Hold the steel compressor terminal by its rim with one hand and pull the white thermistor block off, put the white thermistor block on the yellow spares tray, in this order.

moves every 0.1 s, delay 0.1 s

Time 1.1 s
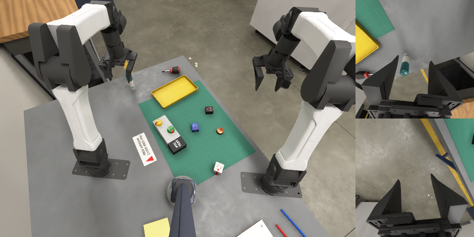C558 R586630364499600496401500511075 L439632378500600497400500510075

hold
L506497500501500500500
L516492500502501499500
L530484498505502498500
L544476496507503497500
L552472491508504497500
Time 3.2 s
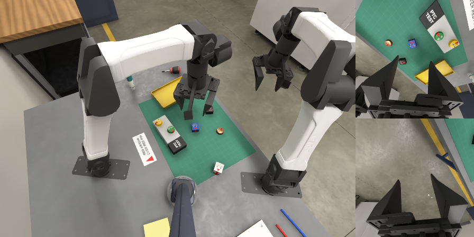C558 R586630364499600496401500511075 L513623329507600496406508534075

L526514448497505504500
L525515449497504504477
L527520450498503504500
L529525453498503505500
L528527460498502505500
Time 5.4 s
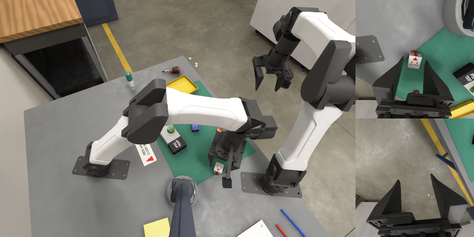C558 R586630364499600496401500511075 L532647293494599484407501538052

L500502500
L500502501499499500460
L500502500499499500460
L500501500500500500460
L500501500500500501471
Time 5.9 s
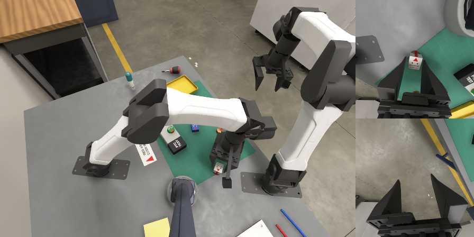C558 R586630364499600496401500511075 L533647292495599484407501537028

hold
hold
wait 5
R497498500501498498500 L500493504498499499500
R492495501502496496500 L499485509497498497500
R487490500504494493500 L496475516495496495500
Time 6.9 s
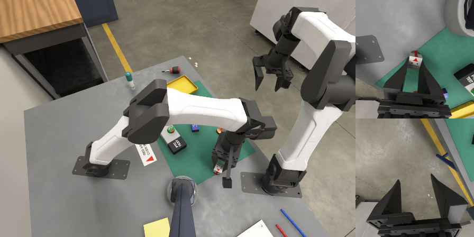C558 R586629364501600497400501509075 L532646293494598483407501537027

R481485500506492491500 L493468524493494493500
R475480500509489489500 L488466536491493490500
R472477500510487487500 L484470547490492488500
R470475499511487487500 L478478552490491487500
R469475497512487488500 L475483551491491486500
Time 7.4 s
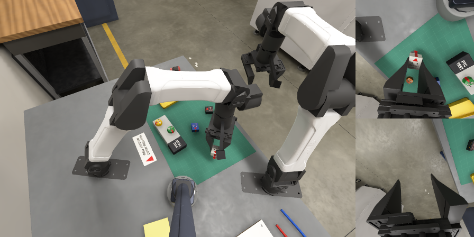C558 R575622364517598510402517494075 L528634310510595471405518525027

R467474495514487488500 L472485545490491485500
R465475493514487489500 L471484538490491483500
R464475491514487490500 L473483530489491482500
R465477488514487491500 L475481523489491482500
R464478485515486492500 L478480518489491482500
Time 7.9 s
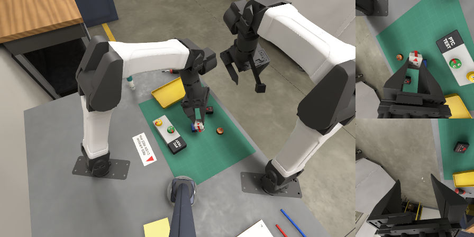C558 R559610362529589535410537479075 L515628329538583460410543506027

R462481482515486492500 L480479515490491482500
R461484480514485493500 L480479514492491481500
R460488477513484494500 L480479515494490480500
R460494473512483494500 L479479516496490480500
R460499469512483494500 L478480517498489480500
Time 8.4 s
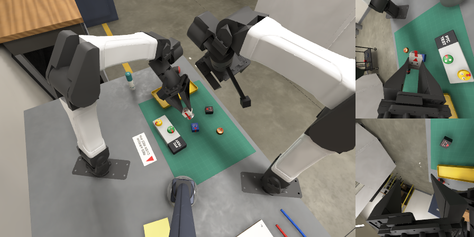C558 R540603353525575561422553467075 L505620337565562457427567485027

R461504468511482494500 L477481517501489480500
R462508470511482494500 L477483516502489480500
R464511474511483494500 L480485513503490483500
R465512479512484494500 L484489509503492486500
R465512484514485494500 L488491506503494489500
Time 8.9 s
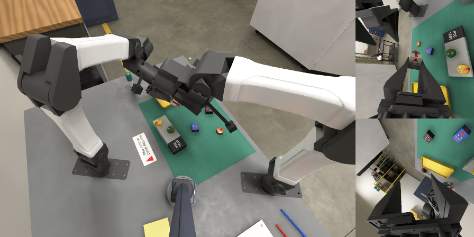C558 R522606340511561579439567458075 L495613344586541471452584476027

R465513490515486493479 L491494504503496492500
R467513496517488492500
R470512500518491491500
R476510503517495492500
R483508504514498493500
